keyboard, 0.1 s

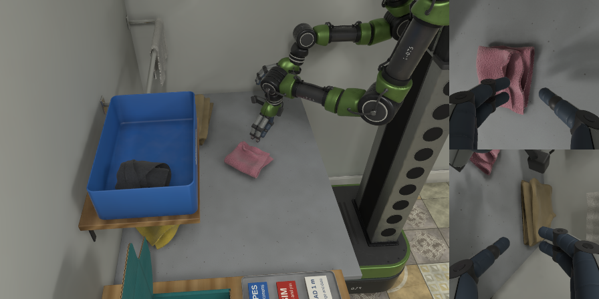R 124 829 1239, -81 57 -13, -58 -82 3, 40, tips 0 -29 146, 12 28 147, -12 28 147. L 101 931 1065, -36 90 -26, 53 42 74, 40, tips 0 29 146, 12 -28 147, -12 -28 147. Base. Camera 1001, -2 68 73, 100 3 0

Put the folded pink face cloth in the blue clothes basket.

R> x1 L> a3 r6 s6 i2 l1 z5 thumb 0 2 0 index 0 -1 0 middle 0 -1 0
